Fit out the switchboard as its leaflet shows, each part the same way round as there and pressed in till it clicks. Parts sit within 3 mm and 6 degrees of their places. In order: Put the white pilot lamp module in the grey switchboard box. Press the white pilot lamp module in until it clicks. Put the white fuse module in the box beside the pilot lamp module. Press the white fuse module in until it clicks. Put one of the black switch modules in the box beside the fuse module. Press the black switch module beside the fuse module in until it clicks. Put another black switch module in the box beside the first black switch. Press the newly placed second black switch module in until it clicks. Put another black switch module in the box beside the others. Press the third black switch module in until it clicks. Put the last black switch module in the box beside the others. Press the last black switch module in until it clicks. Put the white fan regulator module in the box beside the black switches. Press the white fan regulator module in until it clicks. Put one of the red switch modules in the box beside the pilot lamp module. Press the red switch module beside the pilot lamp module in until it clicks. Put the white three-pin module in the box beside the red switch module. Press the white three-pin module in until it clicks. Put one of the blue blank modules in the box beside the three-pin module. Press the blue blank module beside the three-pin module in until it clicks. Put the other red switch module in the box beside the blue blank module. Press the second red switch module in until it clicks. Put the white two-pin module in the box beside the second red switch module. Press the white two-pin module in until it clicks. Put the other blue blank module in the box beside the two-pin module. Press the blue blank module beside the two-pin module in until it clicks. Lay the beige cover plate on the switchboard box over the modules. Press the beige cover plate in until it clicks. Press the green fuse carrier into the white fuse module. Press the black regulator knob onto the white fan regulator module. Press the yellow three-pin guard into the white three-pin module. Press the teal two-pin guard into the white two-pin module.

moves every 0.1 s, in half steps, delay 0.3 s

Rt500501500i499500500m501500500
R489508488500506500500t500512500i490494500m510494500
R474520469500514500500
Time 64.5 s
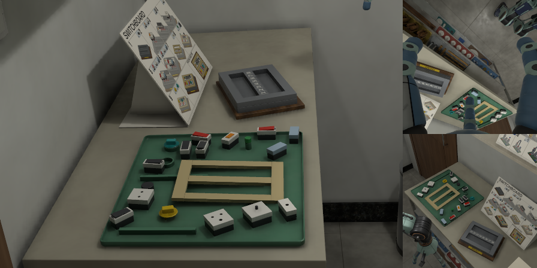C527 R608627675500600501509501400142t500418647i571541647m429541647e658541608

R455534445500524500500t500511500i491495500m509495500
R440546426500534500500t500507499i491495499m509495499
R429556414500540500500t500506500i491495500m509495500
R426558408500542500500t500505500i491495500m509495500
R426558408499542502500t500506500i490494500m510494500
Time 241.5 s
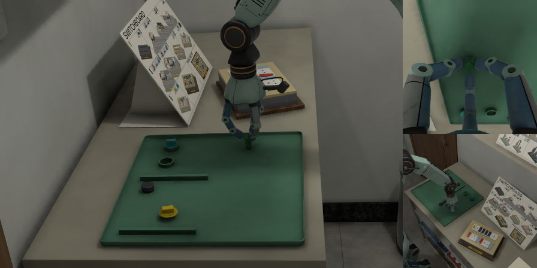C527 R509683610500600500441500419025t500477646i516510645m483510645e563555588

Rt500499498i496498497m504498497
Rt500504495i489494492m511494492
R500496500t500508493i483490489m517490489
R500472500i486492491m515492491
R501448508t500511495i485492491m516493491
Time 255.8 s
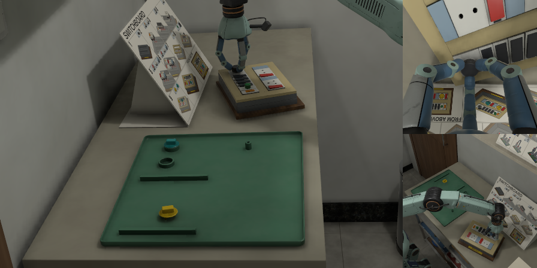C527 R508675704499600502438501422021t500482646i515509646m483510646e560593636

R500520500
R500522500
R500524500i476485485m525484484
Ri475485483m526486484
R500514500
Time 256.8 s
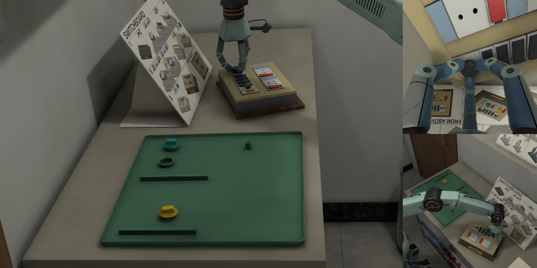C527 R508676704499600502438501422021t500482646i515509646m483510646e560593636

hold
R500498500t500511495i487492493m514492493
R500500500t500501500i499500500m501500500
Rt500498500i502501500m498501500
Rt500496500i503502500m497502500
Rt500492499i507503499m494503499
Rt500492500i508504500m494504500
Rt500495500i506503500m497502500
R500496500
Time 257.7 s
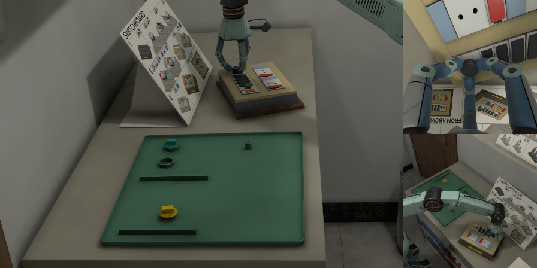C527 R508675704499600502438501422028t500479647i518511646m480512646e560593636

R498474496
R495454485t500503500i498498500m502498500
R485458444500498500500t500505498i494496498m505497498
R474474405500496500500t500502500i498498500m502499500
R467486383501494498500t500506498i493496497m507496497
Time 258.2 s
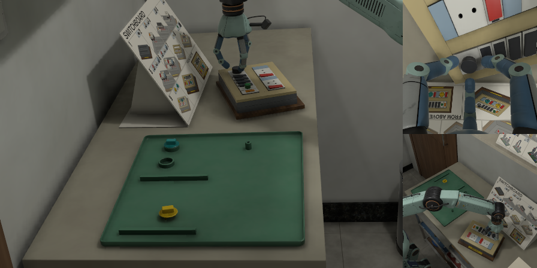C527 R508672703499600502438501422040t500472647i524514646m476514646e561592635

R465494376498492499500t500498501i502501501m498501501
R468498379498492499500t500505499i493496498m506496498
R468498376498494499500t500497501i503502502m497502502
R468498376498494499500
R468500379498494499500t500497501
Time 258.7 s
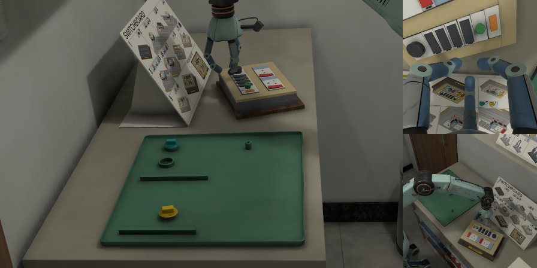C527 R500667675499600502442501419029t500477646i519511645m480511645e559575620

R467500377497494500500
R467500380497492500500
R467500380498492499500
R468500379498494499500
R468500379497494500500
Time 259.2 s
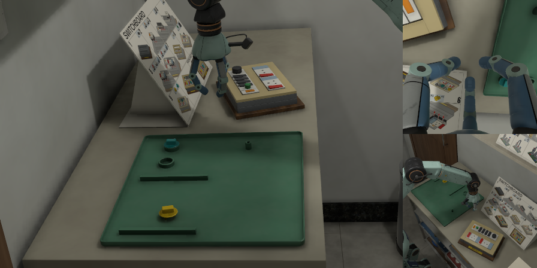C527 R491667641500600502447501415033t500475646i521512646m479512646e558565602

R467500377497492500500
R465500379498492499500
R465500379498494499500
R467500377499494502500
R468500376499494502500
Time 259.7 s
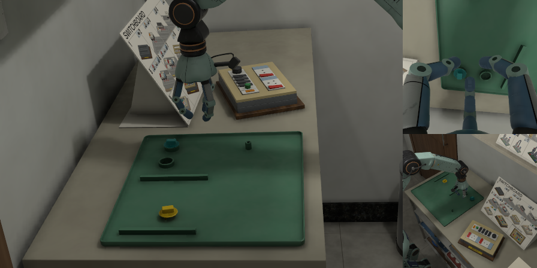C527 R482667607500600501453501412034t500475646i521512646m478513646e555562588

R467500377497494500500
R467502377497492500500
R467504377498492499500
R467510380498494499500
R469524387499494502500
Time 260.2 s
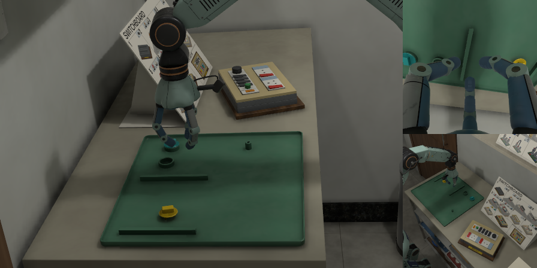C527 R472667574500600501458501409034t500475646i521512646m478513646e550564574

R474538402499494502500
R485546436
R491544471
R497528492
hold
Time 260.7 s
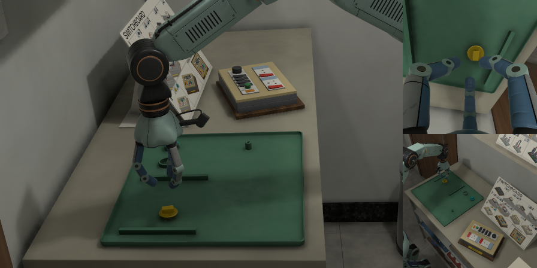C527 R464673544501600501464501407034t500475646i521512646m478513646e543575560

hold
hold
R500510500499502502500
R500520503499504502500
R500528503500506500500
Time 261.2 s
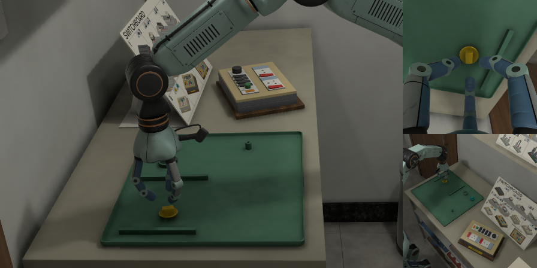C527 R464678542500600500463500407034t500475646i521512646m478513646e540579558

R500530500
R500528500
R500522500t500505500i495497500m505497500
R500512500t500512500i490494500m510494500
Ri490494500m510494500
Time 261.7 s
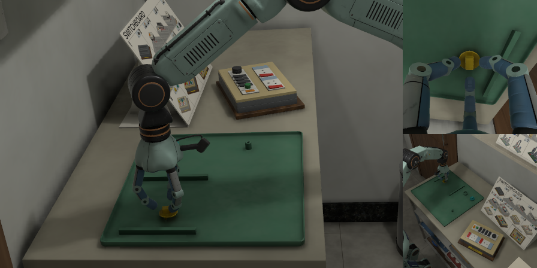C527 R464684542500600500460500408034t500475646i521512646m478513646e539581558

Rt500503499i496498498m504498498
Rt500508496i489493494m511493494
Rt500515491i481489487m519489487
R500496500t500519490i478487486m522487486
R500472500
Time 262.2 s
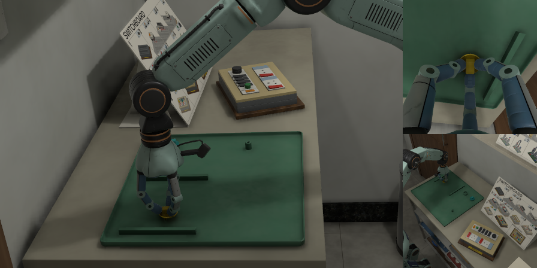C527 R464686542500600500460500408016t500484646i514508646m486508646e538582558

R503446505500504500500t500517491
R515428532500520500500m519489487
R531426565500540500500
R544448592500556500500
R552472607501568498500
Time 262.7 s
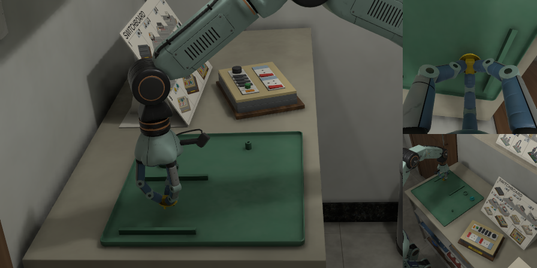C527 R464678543500600500457500410011t500486645i512507645m489506645e540579559

R555488613500574497500
R557496614500574497500
R557500614501572498500
R555500616501574498500i480486486m519489488
R555500613501572498500
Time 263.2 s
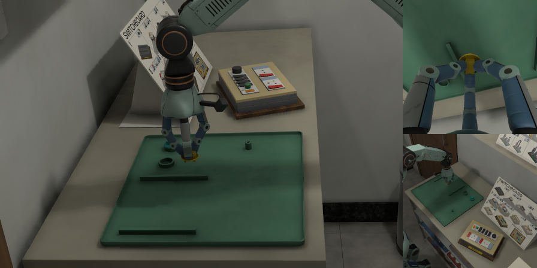C527 R477668570500600499414499449011t500486645i512507645m489506645e552563571

R555500613501572498500
R555500616501574498500
R555498616503572497500
R557498614503572497500
R557500614503574500500
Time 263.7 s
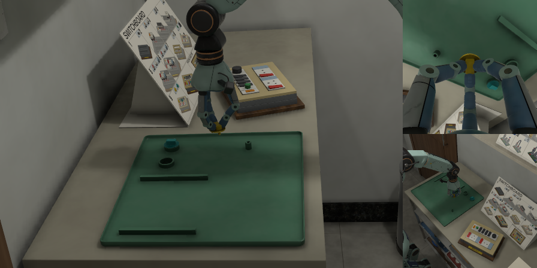C527 R493668602499600499401500517011t500486645i512507645m489506645e561556583

R554500614503572500500
R554500614501572498500
R555500616501572498500
R555500616503572500500
R555502613503572500500
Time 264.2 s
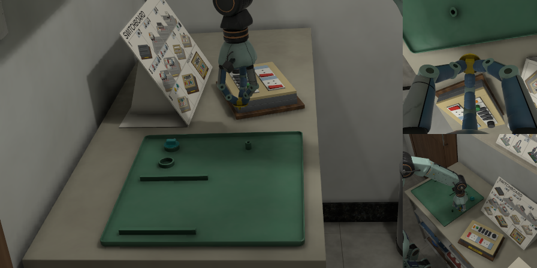C527 R509668634500600500435500576011t500486645i512507645m489506645e567554594

R555502613501572498500
R554504609501568498500
R547510600501564498500i481485486m518489488
R536518574503548500500
R523522547503530500500
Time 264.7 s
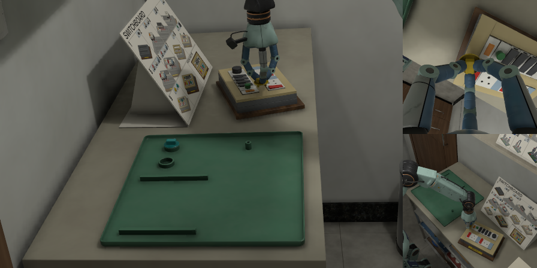C527 R525668665500600500500500600011t500486645i512507645m489506645e571557609

R510514519501512498500
R503504505
R500500500503500500500
hold
hold
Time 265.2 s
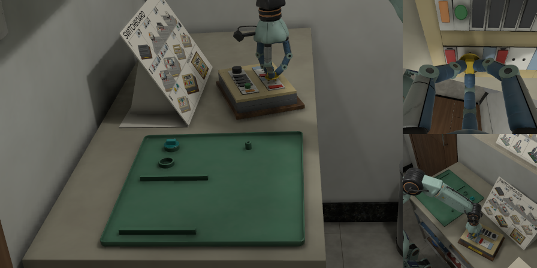C527 R532672680500600500532500595011t500486645i513506645m489506645e572563619

R500504500499502502500
R500506500500504503500
R500508500
R500506500500502500500
R500506500
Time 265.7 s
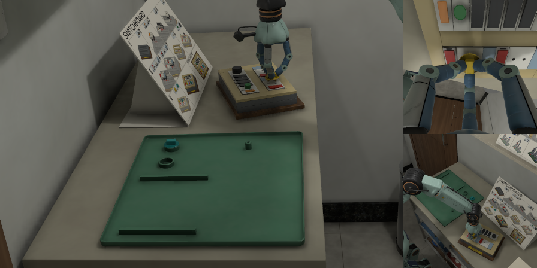C527 R532673680500600501533500594011t500486645i513506645m489506645e572563619

R500506500t501518490m517488489
R500506500
R500506500
hold
hold
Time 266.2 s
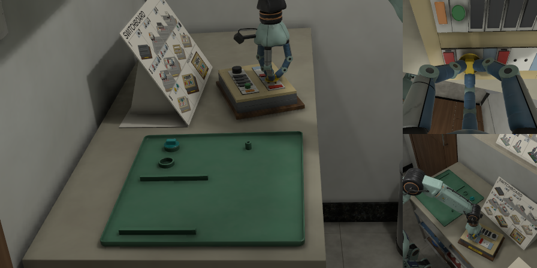C527 R532674680499600501534499594011t500486645i513506645m489506645e572563619

R500508500
R500512500
R500518500
R500522500
R500524500
R500524500
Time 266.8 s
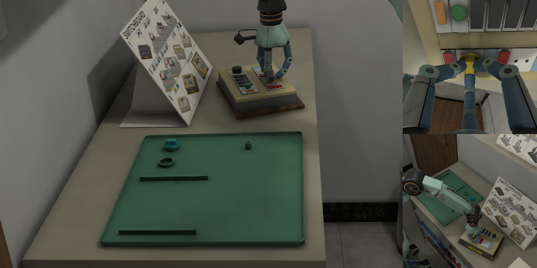C527 R532675680499600501534499594011t500486645i513506645m489506645e572563620

R500522500t500516491i478488486m520488486
hold
R499514502
R500504500
R500498500
R500494500
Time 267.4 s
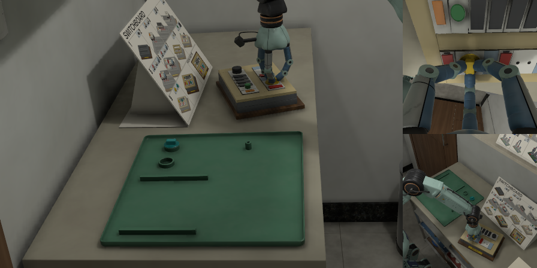C527 R532676680499600501534499594011t500486645i512507645m489506645e572564620

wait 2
Rt500513494i484490490m515491491
R500498500t500504498i494497497m505497497
Rt500499500i501501500m499500500
Rt500497500i503502500m498502500
Rt500495500i504502500m496502500
Rt500493500i506504500m493504500
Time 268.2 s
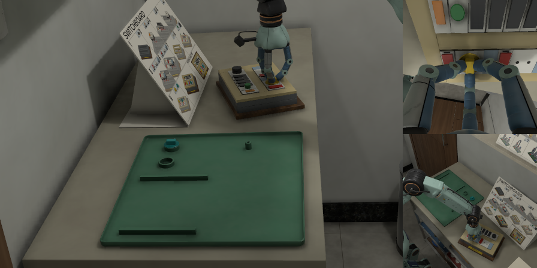C527 R532676680499600501534499594012t500485645i512507645m489507645e572564620

Rt500494501m493504501
Ri504502501
R500500500i502501501
R498496499
R498474499
